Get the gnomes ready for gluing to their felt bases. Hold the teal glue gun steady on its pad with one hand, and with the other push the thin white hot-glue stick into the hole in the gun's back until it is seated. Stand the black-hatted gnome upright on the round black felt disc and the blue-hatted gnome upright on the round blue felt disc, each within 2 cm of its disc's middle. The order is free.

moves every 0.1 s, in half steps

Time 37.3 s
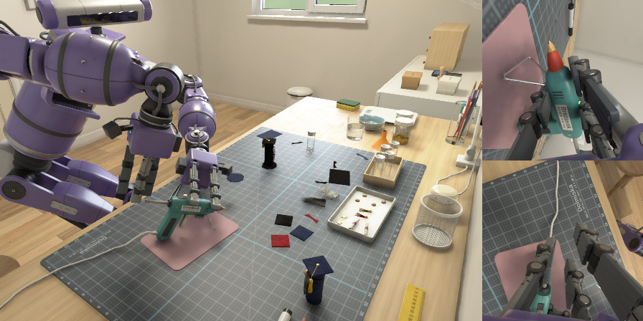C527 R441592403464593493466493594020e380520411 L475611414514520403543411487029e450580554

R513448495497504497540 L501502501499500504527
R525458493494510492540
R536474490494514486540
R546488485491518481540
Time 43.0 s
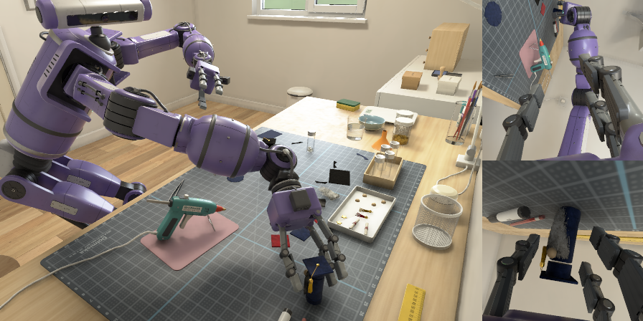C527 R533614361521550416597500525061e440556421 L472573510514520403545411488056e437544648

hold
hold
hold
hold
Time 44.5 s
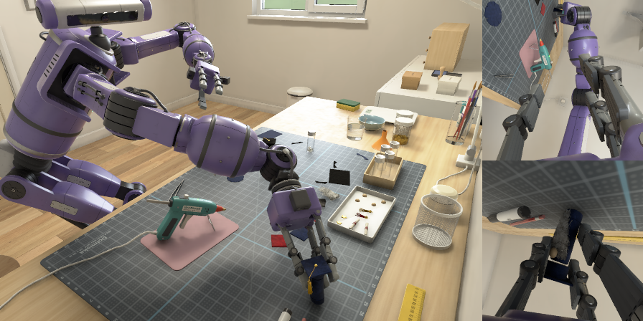C527 R533614361521550416597500525030e440556421 L472573510514520403545411488056e437544648

R500480503500498500500
R496468513500494500500
R491460524500488500500
R486460539499480501500
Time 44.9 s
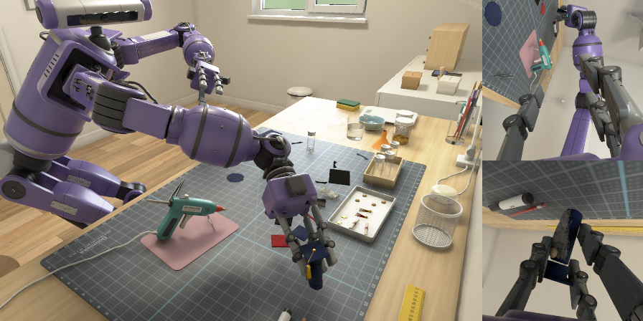C527 R531607365527550418595500531030e436551418 L472573510514520403545411488056e437544648

R482464552499472501500
R480470560497468500500
R477474563499466501500
R477476566499466501500
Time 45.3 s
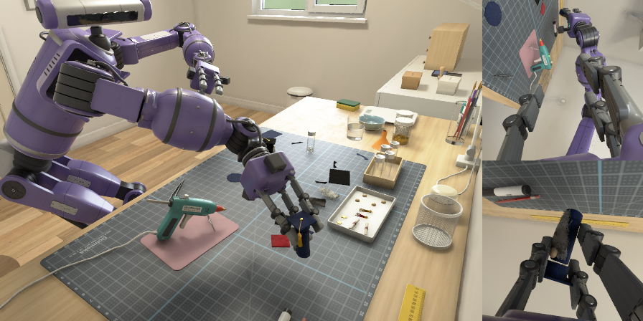C527 R527600379547548426584501554030e423539413 L472573510513520403545411488056e437544648

R476476568499466501500
R478478569499464501500
R479480567499464501500e446462494
R477482566499466501500
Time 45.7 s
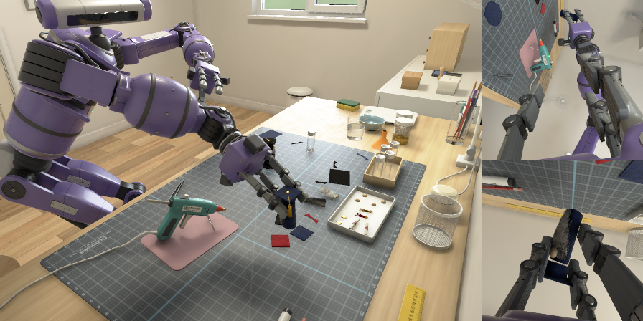C527 R521595394564547440567503574030e410529411 L472573510513520403545411488056e437544648

R479484567499466501500
R476488568499464501500
R478492569499464501500
R476498570499464501500
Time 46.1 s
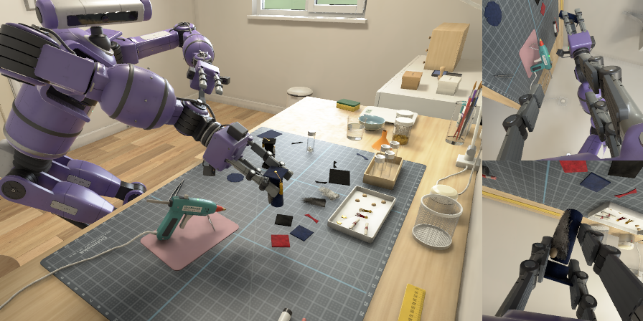C527 R516592409578547458545505589030e400522411 L472573510513520403545411488056e437544648

R476504570497464500500
R475508572497464500500
R476510570499464501500e469494499
R476514570499464501500
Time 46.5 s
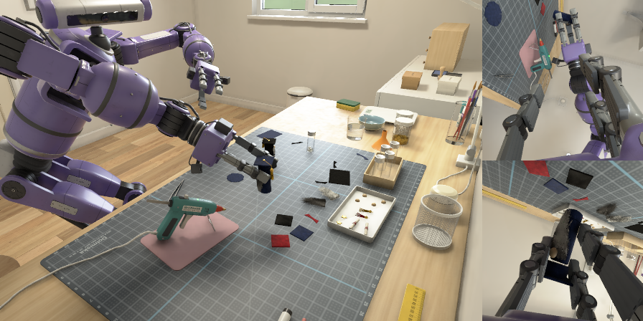C527 R511594425586547480519507598030e393519411 L472573510514520403545411488056e437544648

R476514570499464501500
R475514569499466501500
R475514569499466501500
R475516569497464500500
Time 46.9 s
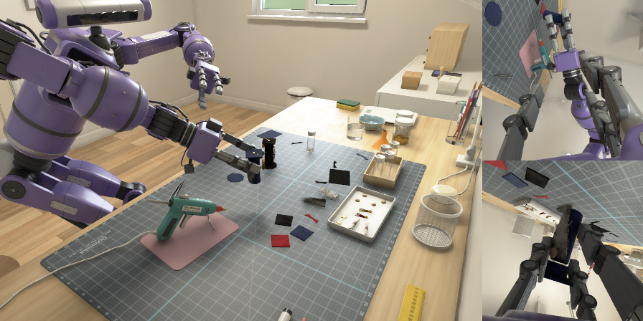C527 R505597441588547502493509599030e388519411 L472573510514520403545411488056e437544648

R475514569497464500500
R476514570499464501500
R475514569499464501500
R473514571499464501500
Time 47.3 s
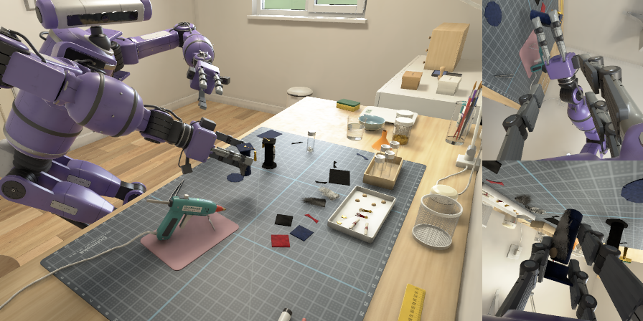C527 R499600456584548525466510593030e386522409 L472573510514520403545411488056e437544648

R473514571499466501500
R476516568499466501500
R479520562497468500500
R482524549497476500500
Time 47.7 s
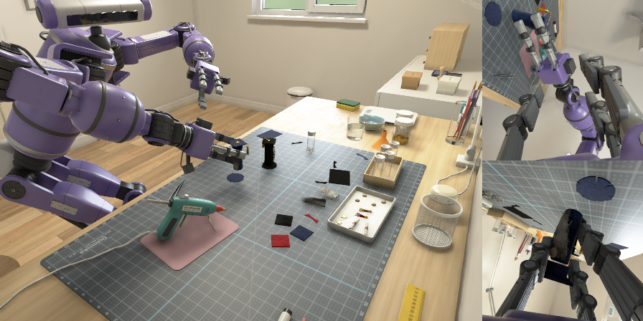C527 R494605471575549544444512582030e386528407 L472573510514520403545411488056e437544648

R486526533499482501500
R492522520
R498516509500496500500
R499508501
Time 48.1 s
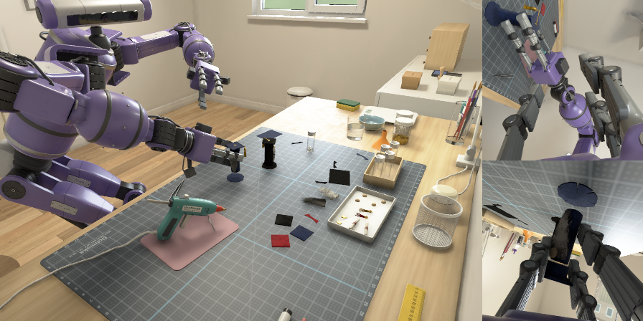C527 R493609475572549549439512578030e388533406 L472573510514520403545411488056e437544648

hold
hold
hold
R497508500499500501500
R496516499
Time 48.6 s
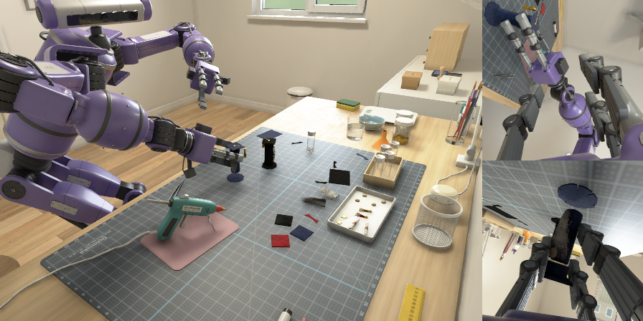C527 R492610474572550549439512578030e388533406 L472573510514520403545411488056e437544648

R494520497497500503500
R496520499497500503500
R497516500
R500510500
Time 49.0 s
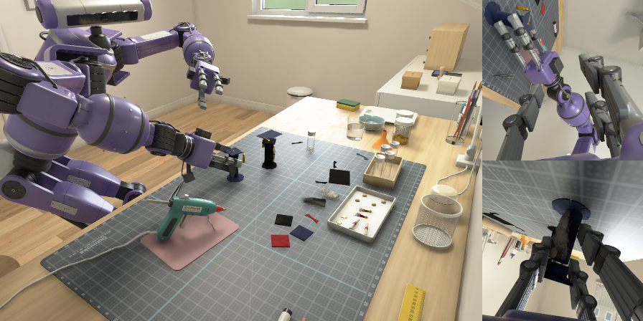C527 R491614474571552548439512578030e390534406 L472573510514520403545411488056e437544648

hold
R500502500500500500540
hold
hold
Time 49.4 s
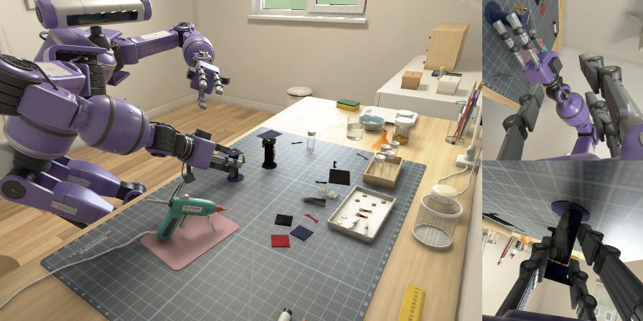C527 R491614474571552548439512578033e390535406 L472573510514520403545411488056e437544648

hold
hold
hold
hold
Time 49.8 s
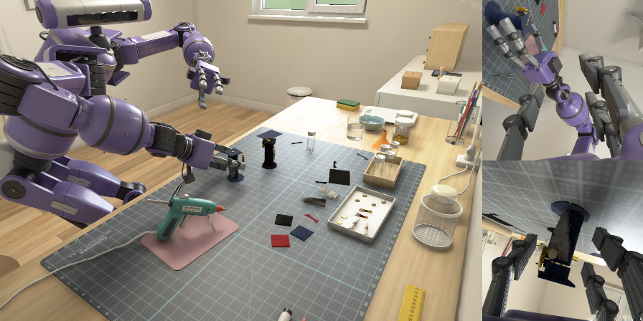C527 R491614474571552548439512578070e390535406 L472573510514520403545411488056e437544648

hold
R496494496
R490486493
R481474488
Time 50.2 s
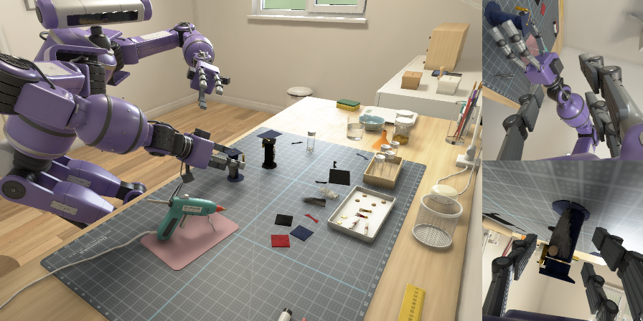C527 R490613473571552548439512578070e388534406 L472573510514520403545411488056e437544648

R478462485499500501500
R477448481499500504500
R479434481496500507500
R485420481492500509500
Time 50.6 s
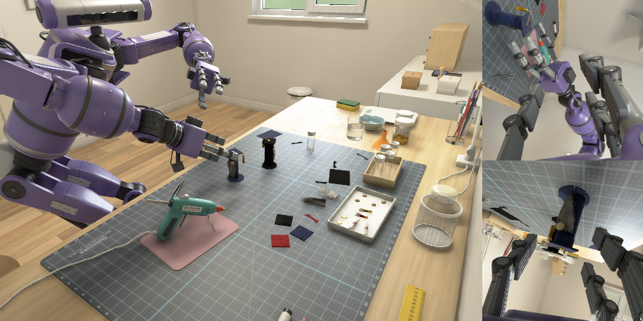C527 R485601469569555547438511578070e378523410 L472573510514520403545411488056e437544648

R492414482489500512500
R505412483489500515500e482416552
R512416484489498515500e486444539
R514436485492498509500e488478516
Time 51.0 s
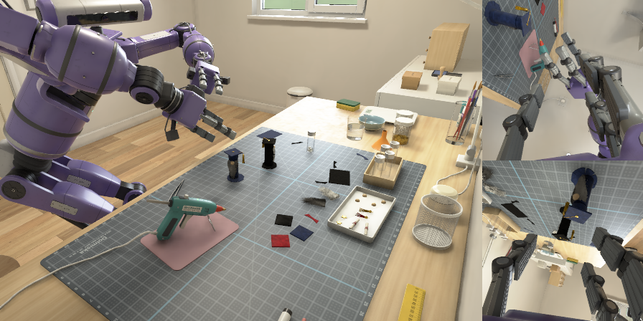C527 R485583465563566542437511577070e373504420 L472573510514520403545411488056e437544648

R509458490495500506500e492500500
R505480494
R503494497
hold
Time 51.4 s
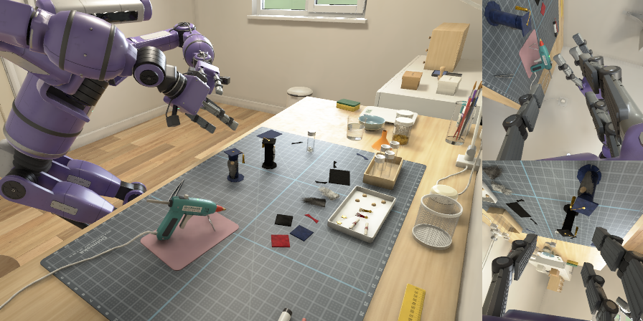C527 R486577464561569540437511577070e372504421 L472573510514520403545411488056e437544648

hold
hold
hold
hold
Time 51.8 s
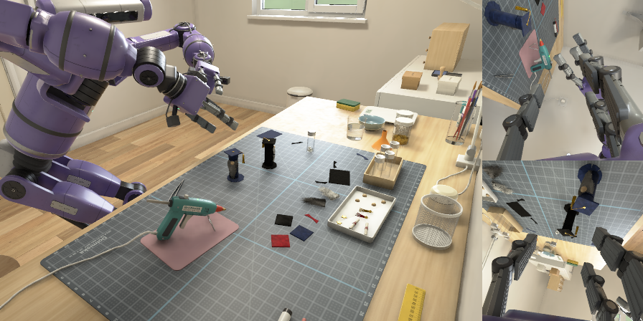C527 R487577464561569540437511577070e372504420 L472573510514520403545411488056e437544648

hold
hold
hold
hold
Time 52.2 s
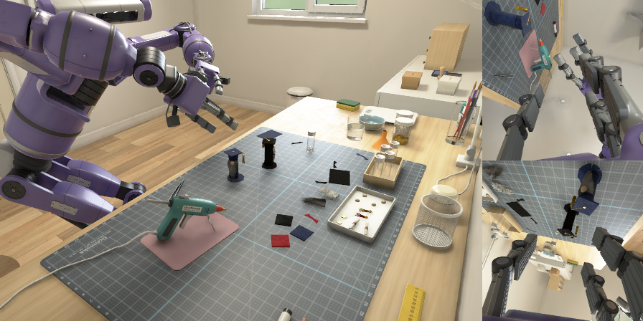C527 R487577464561569540437511577070e372504420 L472573510514520403545411488056e437544648

done
